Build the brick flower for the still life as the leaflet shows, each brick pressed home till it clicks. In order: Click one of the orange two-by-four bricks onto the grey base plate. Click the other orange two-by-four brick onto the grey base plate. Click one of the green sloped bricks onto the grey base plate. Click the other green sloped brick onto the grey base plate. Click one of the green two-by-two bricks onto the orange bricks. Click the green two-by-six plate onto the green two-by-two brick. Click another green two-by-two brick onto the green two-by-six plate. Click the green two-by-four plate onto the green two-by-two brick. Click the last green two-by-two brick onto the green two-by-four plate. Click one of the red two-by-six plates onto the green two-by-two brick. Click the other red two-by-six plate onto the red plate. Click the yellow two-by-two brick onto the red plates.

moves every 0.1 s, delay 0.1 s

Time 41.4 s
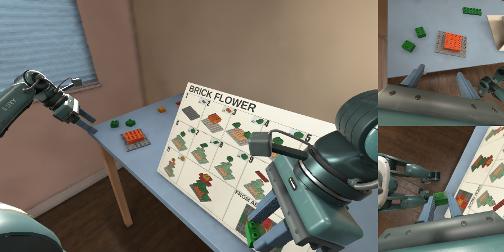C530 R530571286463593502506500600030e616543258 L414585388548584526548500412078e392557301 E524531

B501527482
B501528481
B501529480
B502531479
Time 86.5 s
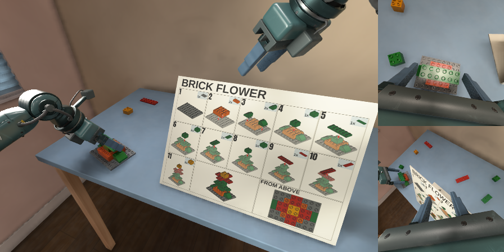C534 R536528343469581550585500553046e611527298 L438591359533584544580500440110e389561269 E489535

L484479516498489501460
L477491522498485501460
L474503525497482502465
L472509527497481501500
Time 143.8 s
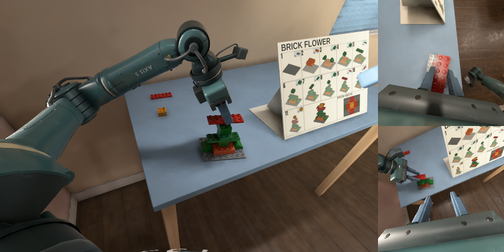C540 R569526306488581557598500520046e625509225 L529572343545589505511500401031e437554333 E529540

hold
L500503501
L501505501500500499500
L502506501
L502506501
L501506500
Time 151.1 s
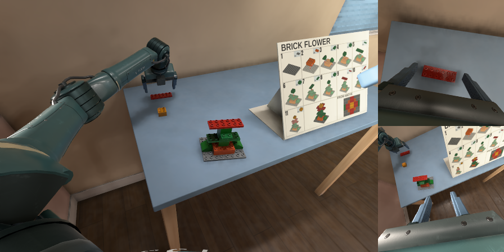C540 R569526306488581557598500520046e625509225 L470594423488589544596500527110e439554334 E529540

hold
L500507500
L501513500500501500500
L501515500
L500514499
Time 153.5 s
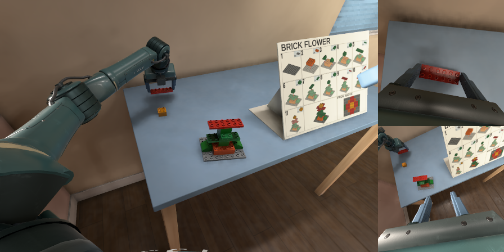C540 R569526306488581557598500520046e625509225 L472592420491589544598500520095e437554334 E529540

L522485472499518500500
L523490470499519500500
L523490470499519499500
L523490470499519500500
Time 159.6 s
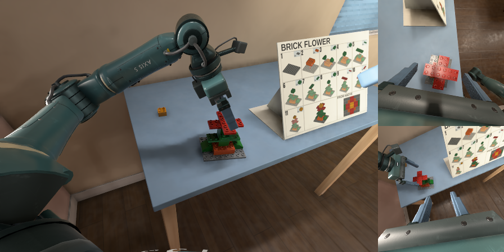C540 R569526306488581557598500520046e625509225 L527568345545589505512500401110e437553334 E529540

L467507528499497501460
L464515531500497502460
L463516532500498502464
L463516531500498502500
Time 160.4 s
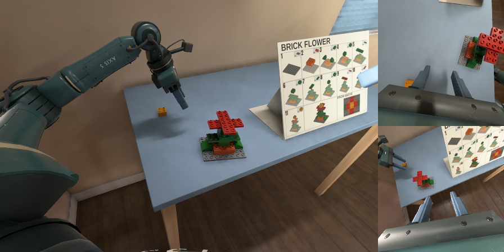C540 R569526306488581557598500520046e625509225 L496577371540591507519499402052e418553326 E529540

L464516531500497502500
L465517529500497502500
L468518526500497502500
L479518518
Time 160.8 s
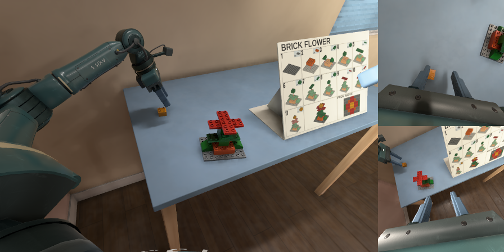C540 R569526306488581557598500520046e625509225 L480585384537592508523499403052e414553324 E529540

L491516509
L497512503
L499507500
L500503500
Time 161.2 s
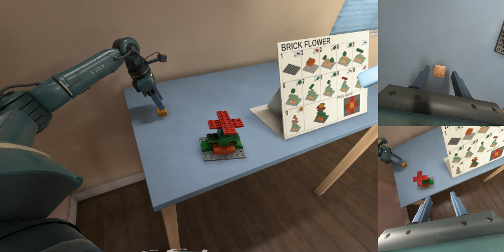C540 R569526306488581557598500520046e625509225 L476591388537593509524500403052e413554323 E529540

hold
hold
hold
L501507500500500500493
L501515500
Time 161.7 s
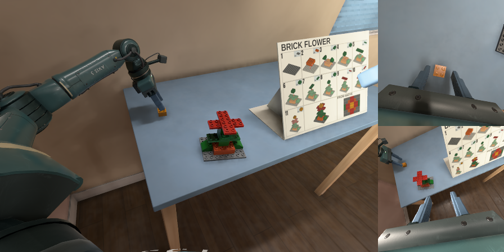C540 R569526306488581557598500520046e625509225 L476592388537593509524500403052e413554323 E529540

L501518501500499500500
L500516501
L500510501
L500504500
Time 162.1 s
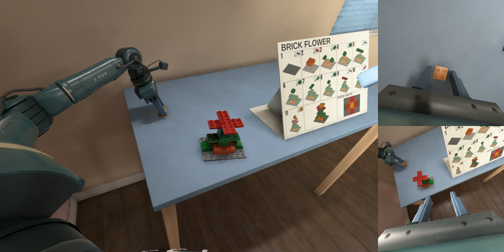C540 R569526306488581557598500520046e625509225 L477598388537593509525500403045e413556322 E529540

hold
L500500500500500500460
L500500500500500500460
L500500500500500500460
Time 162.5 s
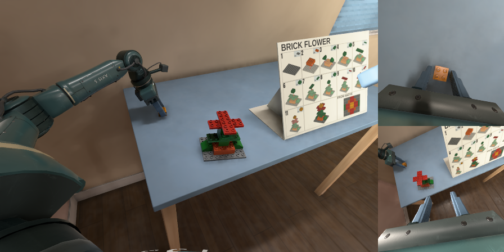C540 R569526306488581557598500520046e625509225 L477599388536593509525500403040e413557322 E529540

L500500500500500500464
hold
hold
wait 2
L500492500
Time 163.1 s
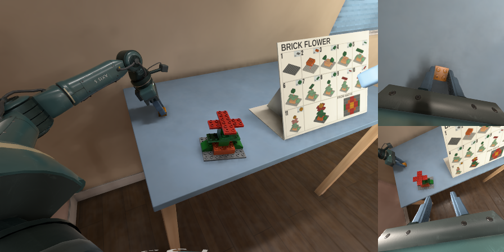C540 R569526306488581557598500520046e625509225 L477599388536593509525500403031e413557322 E529540

L501482499
L507472494
L515468487500501500500
L525471478500503500500
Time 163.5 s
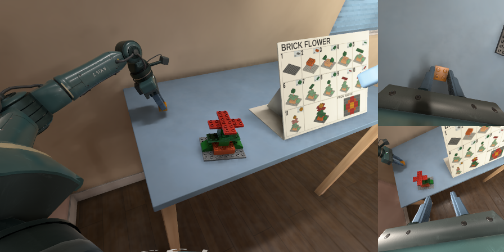C540 R569526306488581557598500520046e625509225 L479590386537593509525500403031e413555323 E529540

L532478472500503500500
L535482469500503500500
L536483469499503500500
L535483469499503500500
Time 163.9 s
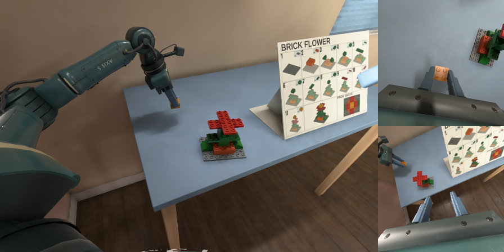C540 R569526306488581557598500520046e625509225 L493581374537593508521500402031e416553325 E529540

L536483469500503500500
L536483469500503500500
L536483469499503500500
L535483469499503500500
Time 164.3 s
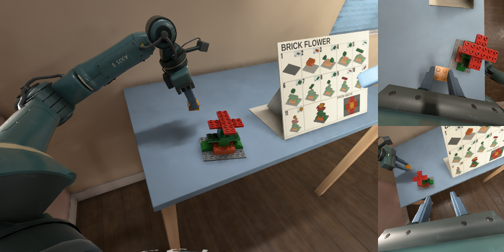C540 R569526306488581557598500520046e625509225 L508573361537593506517500401031e424553329 E529540

L535483469500503500500
L535484470500503499500
L533487472500503499500
L523496480
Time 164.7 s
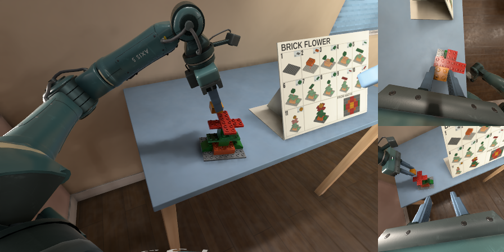C540 R569526306488581557598500520046e625509225 L524566348538593504512499401031e437551334 E529540

L512505490
L505508496
L501506499
L500503500
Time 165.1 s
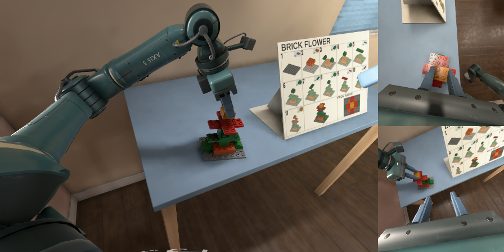C540 R569526306488581557598500520046e625509225 L529567343538592504511499401031e442551335 E529540

hold
hold
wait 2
L499505500
L499509500
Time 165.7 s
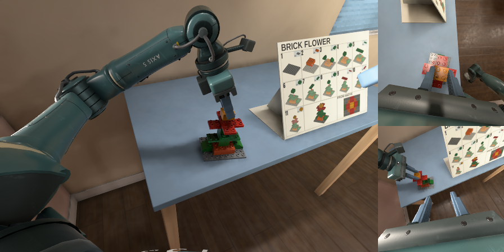C540 R569526306488581557598500520046e625509225 L529568343538592504512499401031e442552335 E529540

L500508500
L500505500
L500504500
hold
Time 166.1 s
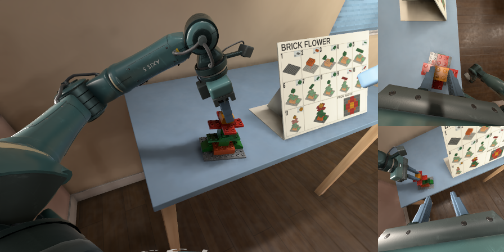C540 R569526306488581557598500520046e625509225 L529571343538592504512499401031e441553335 E529540

hold
L500506500499501501500
L499510500
L498513500500500502500
L498516500
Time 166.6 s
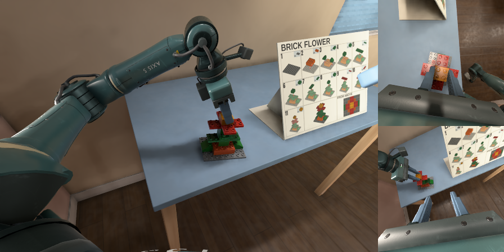C539 R569526306488581557598500520046e625509225 L529572344538592503511499401031e441554335 E529540

L498517500
hold
hold
L499509500500500502500
L500503500500500501500
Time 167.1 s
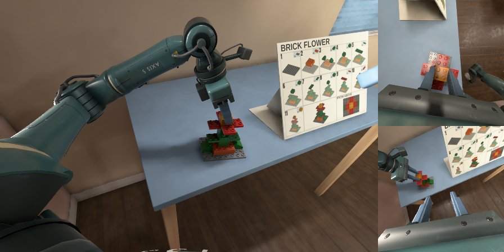C539 R569526306488581558598500520046e625509225 L529572344539592504511499401031e440554335 E529540

L500501500
L500501500500500501516
hold
hold
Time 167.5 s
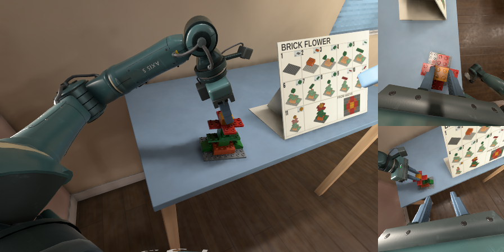C540 R569526306488581557598500520046e625509225 L529572343538592503511499401035e441554334 E529540

hold
hold
hold
L500490500
L498480500
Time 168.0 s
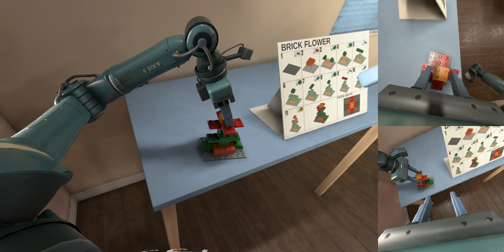C540 R569526306488581557598500520046e625509225 L529572343538593503511499401047e441554334 E529540

L487473502
L474471504500500500540
L459479506500500500540
L450489507500500500540
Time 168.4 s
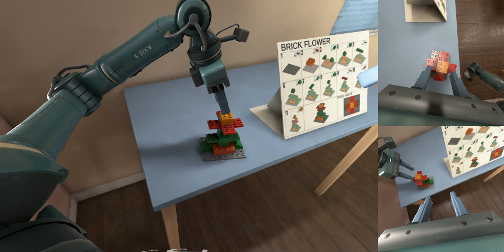C540 R569526306488581557598500520046e625509225 L523561344538593504511499401048e438549335 E529540

L448495507499500500540
L451496506499500500540
L461497505500500500535
L474498503
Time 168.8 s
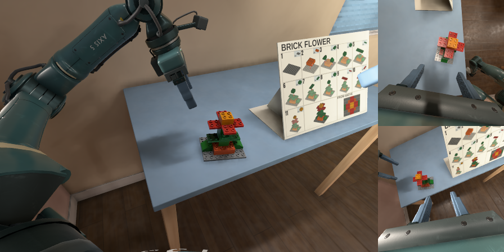C540 R569526306488581557598500520046e625509225 L501558347538592503511499401084e419547328 E529540

L488499502
hold
hold
L500500500
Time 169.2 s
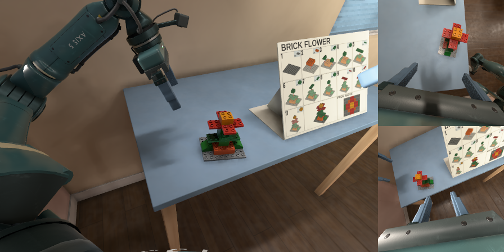C540 R569526306488581557598500520046e625509225 L494557348538592504511499401110e414547325 E529540

hold
hold
hold
hold
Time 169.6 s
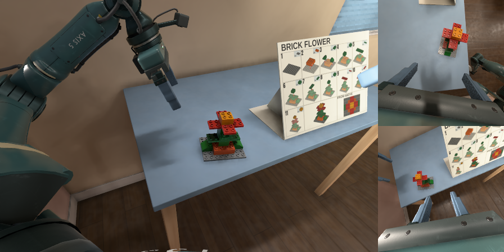C540 R569526306488581557598500520046e625509225 L494557348538592504511499401110e414547325 E529540

hold
hold
hold
hold
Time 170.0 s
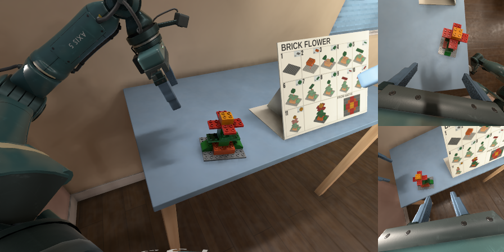C540 R569526306488581557598500520046e625509225 L494557348538592504511499401110e414547325 E529540

done
